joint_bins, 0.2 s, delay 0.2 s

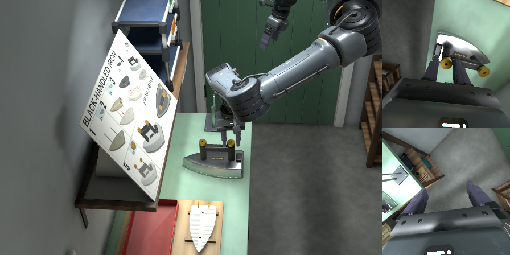R joints -1 100 -48 142 -31 -37 -33, 245 -370 1021, 27 0 -96, -47 -87 -13, 94. L joints 70 30 -106 102 -68 -22 73, 383 133 931, 0 0 -100, 100 7 0, 36. Torso joints 672. Base. Camera 325 1468 2178, 11 -74 -66, -99 -9 -6

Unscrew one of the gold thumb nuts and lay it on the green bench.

128 128 128 128 128 128 128 255 138 124 113 129 138 134 41 98 128 128 128 128
